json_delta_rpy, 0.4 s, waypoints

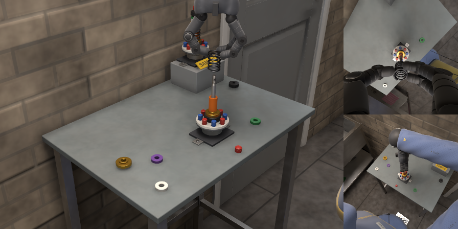R 571 47 247, 0 -1 -100, -84 -54 0, 21, tips 0 -25 159, 15 13 159, -15 24 160. Camera -57 929 686, 57 -65 -50, -75 -66 -1

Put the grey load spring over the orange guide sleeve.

{"arm": {"position": {"x": -0.5, "y": 1.0, "z": -74.5}, "grip": 0.04, "thumb": {"thumb_x": 0.0, "thumb_y": 4.9, "thumb_z": -2.0}, "index": {"index_x": 0.0, "index_y": -2.2, "index_z": -0.9}, "middle": {"middle_x": 0.0, "middle_y": -5.2, "middle_z": -2.1}}}
